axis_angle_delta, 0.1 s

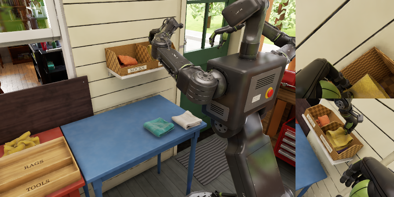R 426 -308 1236, 20 16 -97, 79 56 25, 25, tips 15 27 125, 21 66 125, 4 67 125, -13 67 121, -28 69 109. L 712 -50 1235, 40 2 -92, -92 -4 -40, 1, tips 17 -36 125, 23 -51 126, 5 -51 126, -12 -47 122, -27 -49 109. Base. Camera -411 733 1536, 75 -48 -46, -54 -84 -2

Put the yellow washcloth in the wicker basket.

right rotation: -0.28 0.49 -0.83 0.1; thumb: 0.0 -0.1 0.0; index: 0.0 0.0 0.0; middle: 0.0 0.0 0.0; little: 0.0 0.0 0.0
left position: 1.9 0.1 -1.0; rotation: -0.01 -1.00 0.00 2.1; gripper: 0.0; thumb: 0.3 -3.4 -1.6; index: -0.4 1.9 -0.9; middle: 0.0 1.1 -0.6; ring: 0.0 -0.1 0.0; little: 0.0 0.0 0.0
